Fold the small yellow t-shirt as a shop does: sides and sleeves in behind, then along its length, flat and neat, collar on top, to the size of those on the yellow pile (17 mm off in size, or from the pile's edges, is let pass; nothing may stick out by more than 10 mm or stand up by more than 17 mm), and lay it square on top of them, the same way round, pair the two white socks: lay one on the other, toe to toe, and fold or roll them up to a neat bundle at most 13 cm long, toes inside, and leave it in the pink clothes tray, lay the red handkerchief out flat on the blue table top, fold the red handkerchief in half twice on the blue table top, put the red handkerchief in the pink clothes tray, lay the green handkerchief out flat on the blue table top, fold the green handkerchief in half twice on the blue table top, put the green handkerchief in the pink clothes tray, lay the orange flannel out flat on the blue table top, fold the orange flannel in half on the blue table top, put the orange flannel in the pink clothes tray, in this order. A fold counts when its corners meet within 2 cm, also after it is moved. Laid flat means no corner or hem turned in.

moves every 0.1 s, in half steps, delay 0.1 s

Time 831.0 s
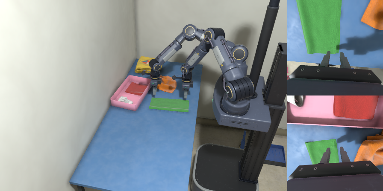C538 R515784620500600500523500597031e574678642 L570784608503600499523500597032e598658581

hold
R506496500500496500500 L500498494500506500500
R515494501500492500503 L499496489502512501500
R522492503500486500500 L499494483502518501500
R527490507500480500500 L500494481501522503500
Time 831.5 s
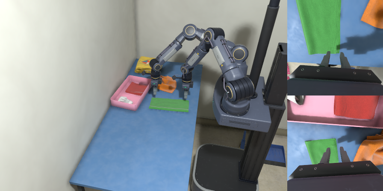C538 R517783620500600500519500598031e576677644 L570784607503600499529500596032e597657580

R532488506500478500500 L499494478501528503500
R536488506500476500500 L499492477501530503500
R538488506502474501500 L498494476501532503500
R538490506502474501503 L499494477501532503500
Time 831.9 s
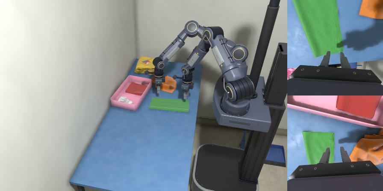C538 R525781622500600500500500600034e579672648 L569782602501600500550500586032e594654577

R537492504500476500500 L499496477502530501500
R537492504500476500500 L499496477502530501500
R537492502500476500500 L499496478501530503500
R538492500501476498500 L501496479501532503500
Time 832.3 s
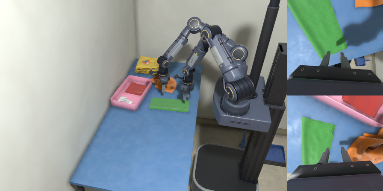C538 R531779623499600500484500599037e583668651 L569782598500600500567499575032e590651573

R536494499501476498500 L500496481503532503500
R537496496500474500503 L498498480503530503503
R536496493500474500500 L500498481501530503500
R536498493500474500500e514494515 L502498482502528501500
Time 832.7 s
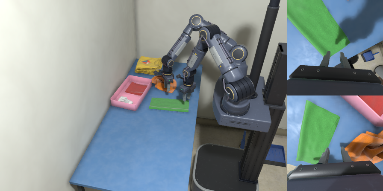C538 R539779623500600500465500594037e587664653 L568782594498600502582500557032e587650570

R537498491499472502500 L501500484502526501500
R537498489497470501500 L501502484502524501500
R535500489497470501500 L501500484502522501500
R537502489497470501500 L501500484502522501500
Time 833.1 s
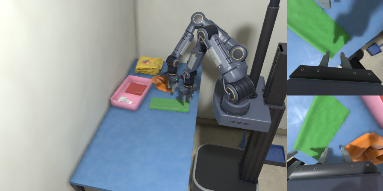C538 R546778621499600499447501585040e590663656 L568782591499600504591500541035e584649567

R538502487497470501500 L501502484502522501500
R538502487497470501503 L503504486504522501500
R538502487497468501500 L503504486504522501500
R538502487497468503500 L503504486502522501500
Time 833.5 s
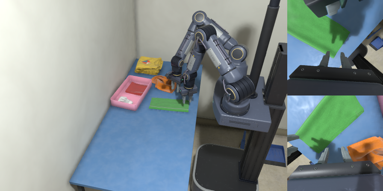C538 R554779619498600496429501570040e592661658 L569783588499600506597500525035e580649565

R538504487497468503500 L501504485502522501500
R540504488497470501500 L501506485502522501500
R540506488497470501500 L502506488502522501500
R540506488499468502500e507504511 L504508489502524501500
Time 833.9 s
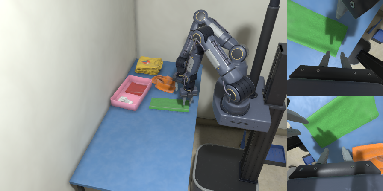C538 R562780617498600494415501552043e594660659 L568784585499600507600500509035e577650563

R541506486499468502500e506504508 L504508489502524501500
R541508486497470501503e503502505 L504508489504522501500
R538508487497472501500e501502504 L504508489504520501500
R535508489497474501500 L503508491502518501500
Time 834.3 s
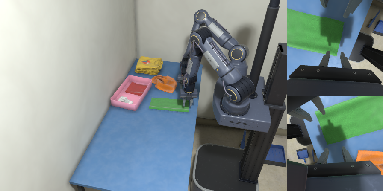C538 R570782614498600492405501531043e595661660 L569786583500600509600500492035e573651561

R528506491497480501500 L503506492500514500500
R520504492499486502500 L501504496502510501500
hold
R505500497500498500500
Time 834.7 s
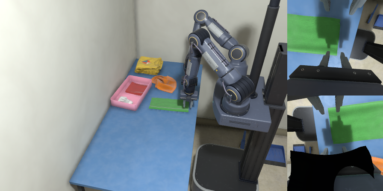C538 R575783613498600490402500518046e594661660 L569787582501599510598501482035e572652561

hold
hold
L502502494
L503508492
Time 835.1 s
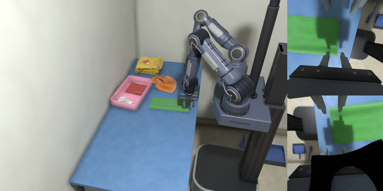C538 R575783613498599490402500518046e595661660 L569787582501599511598501482035e572652561

L503516491
L501520490
L501522492
L502522494
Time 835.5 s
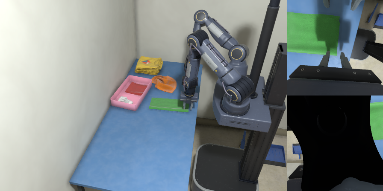C538 R575783613498599490402500518046e595661660 L569791581501599510598501482035e570656562

L502518494
L501512496
L501506498
hold
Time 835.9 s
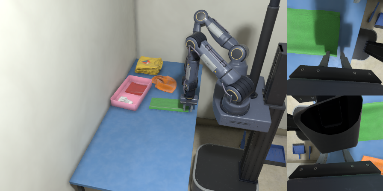C538 R575783613498600490402500518046e595661660 L570794580501599510598501482035e569659564

hold
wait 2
L503502499
L503504499
L500504500
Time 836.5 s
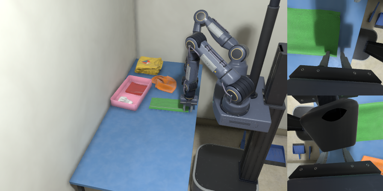C538 R575783613498600490402500518046e595661660 L570795580501599510598501482035e569659564

L500504500
L503504499
L503506499
hold
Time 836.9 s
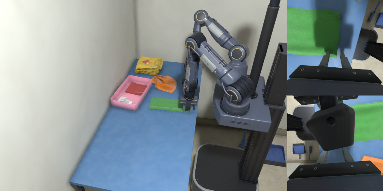C538 R575783613498600490402500518046e595661660 L570795580501599510598501483035e570659565

L503504499
hold
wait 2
L501504498500500500496
hold
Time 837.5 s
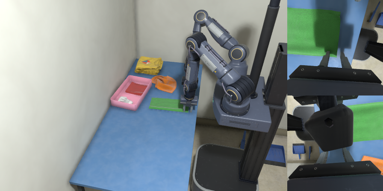C538 R575783613498600490402500518046e595661660 L569795580500599510598502482034e570659565

L498502499500500500493
hold
L498502499501500498495
L498504499
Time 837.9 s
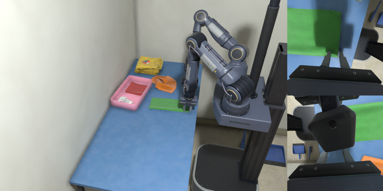C538 R575783613498599490402500518046e595661660 L569795581500599510598502482024e570659565

L498504499500500500497
L496504499
L498504499500500500496
L496504499
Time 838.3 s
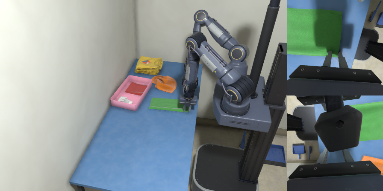C538 R575783613498600490402500518046e595661660 L568795581500600510598502482018e570660565

L498504499500500500496
L498504499
L499504497500500500497
L496504499
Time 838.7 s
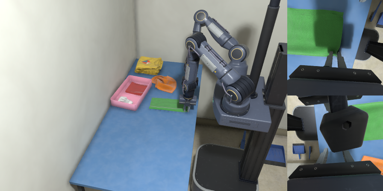C538 R575783613498599490402500518046e595661660 L567795581500600510598502483011e569660565

L496504499500500500494
L496504499502500501494
L499504497500500500495
L499504497500500500500
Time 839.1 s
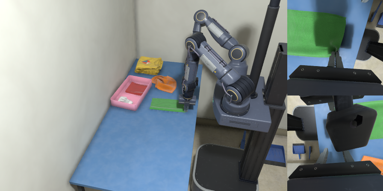C538 R575783613498599490402500518046e595661660 L567795581500599510598502483001e569660564

hold
hold
L501500498503500499500
L501494498
L503486499505500497500
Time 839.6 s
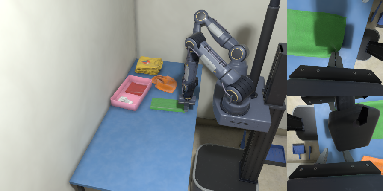C538 R575783613498599490402500518046e595661660 L566795581500599511598502483001e568659563

L502478501507502498500
L500474500508502496500
L500474500508500496500
L501474503508500496500
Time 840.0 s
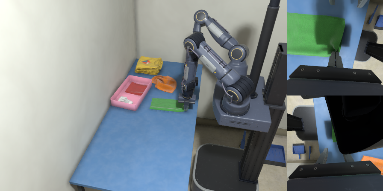C538 R575783613498599490402500518046e595661660 L566791581502599515598501482001e565656556

L501474504507500498500
L501472504507500498500
L501474504507500498500
L500476506507500498500
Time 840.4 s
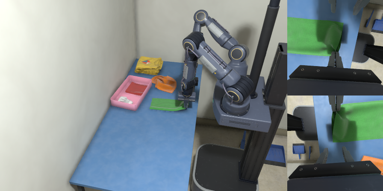C538 R575783613498599490402500518046e595661660 L566785582504598520598500482001e563652550

L500478506506500500500
L503482505504500499500
L501488503
L500494500503500499500
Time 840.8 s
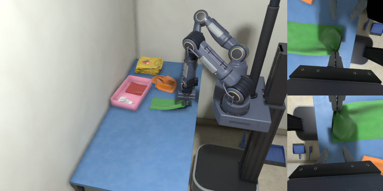C538 R575783613498600490402500518046e595661660 L566781584504597524598500482001e563649546

hold
hold
hold
hold
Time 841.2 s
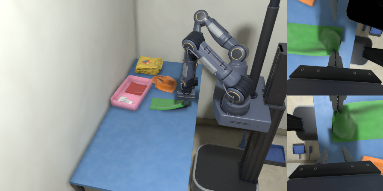C538 R575783613498600490402500518046e595661660 L566781584505597525598500482001e562650545

hold
L504500499
hold
hold
hold
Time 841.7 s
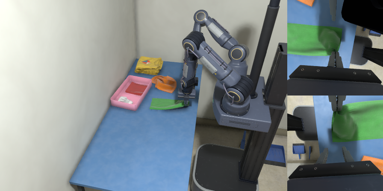C538 R575783613498600490402500518046e595661660 L566781584505597525598500482001e563650546

R501500492
R501502485500502500497
R501504479502504501500
R502504475502504501500
R501506473503504499500
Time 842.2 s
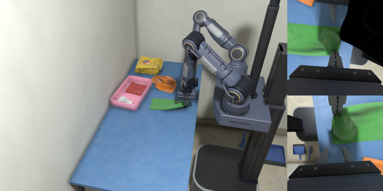C538 R575784610498600491402500520046e591662658 L566781584505597525598500482001e563650546

R499510470503506499500
R499514470
R499516470
R499518477
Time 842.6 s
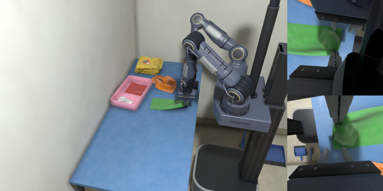C538 R575787604499600492403500523043e586666653 L566781584505597525598500482001e563650546

R499522483
R501524490
R502524494
R501520498
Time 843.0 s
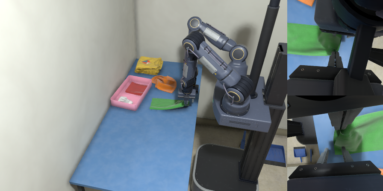C538 R575792601498600492403500523043e582671651 L566781584505597525598500482001e563650546

R501514498
R503508499
hold
hold
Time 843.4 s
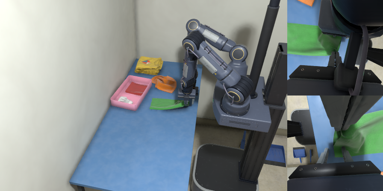C538 R575795601498600492403500523043e581673651 L566781584505597525598500482001e563650546

hold
R501496498497500501500
R499496496493500502500
R500496494489500502500
R501494492486500504500
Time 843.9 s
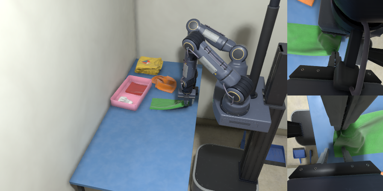C538 R574794600498599489403500523043e582673653 L566781584505597525598500482001e563650546

R499494489484500503500
R498496487484500505500
R497498484482500504500
R497498484482500504500
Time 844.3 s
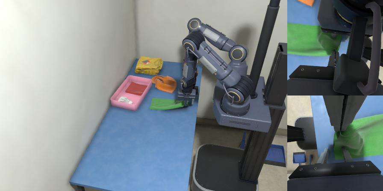C538 R574793598495597477403500523043e586674658 L566781584505597525598500482001e563650546

R495498484486500504500
R496500482491500503500
R496502480491500501500
R498504482491500501500
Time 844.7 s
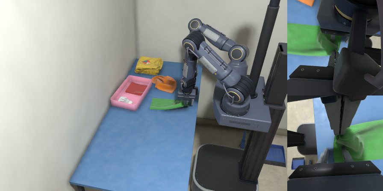C538 R573793595493594468403500523043e587677661 L566781584505597525598500482001e563650546

R496502486
R498502489497500501500
R501500492497500501500
hold
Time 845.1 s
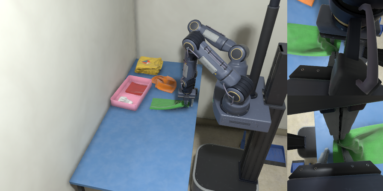C538 R572794592492593464403500522043e586679661 L566781584505597525598500482001e563650546

hold
hold
hold
R501500498
hold
hold
hold
R503500499
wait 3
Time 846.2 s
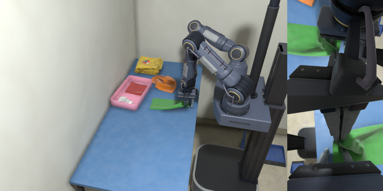C538 R572794592492593464403500523043e586679662 L566781584505597525598500482001e563650546

R502500501502500501500 L501502498
R502500501504500499500 L501504498499500502500
R501500503504500499500 L501508496
R503498505506500500500 L501510496498500499500
R504498506509500499500 L499512496498502499500
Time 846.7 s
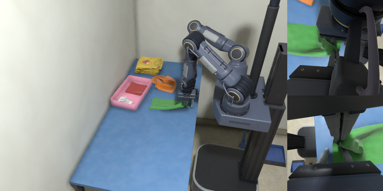C538 R572794593492594466403500523043e586679661 L566782584504597524598500482001e562651547

R504500506509500499500 L499512496
R504500506509500499500 L500512494497500501500
R504500508509500499500 L500512494497500501500
R504500508509500499500 L499512496
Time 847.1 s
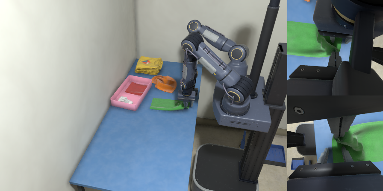C538 R572794594493596472403499523043e585677659 L566785583504597523598500481001e562653549

R504500508509500497500 L500512494499502502500
R506500508509500497500 L500514494
R506500508511500498500 L501514492498502499500
R505500510511502498500 L500512494498502499500
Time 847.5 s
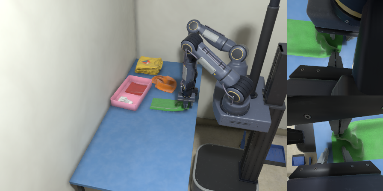C538 R573795596495598479403500523043e583676656 L566788582504597522598501480001e561655551

R504500508511500498500 L500512494
R503500509511500498500 L500512494497502501500
R505500510511500498500 L500512494
R505500510511500498500 L500510494497502501500
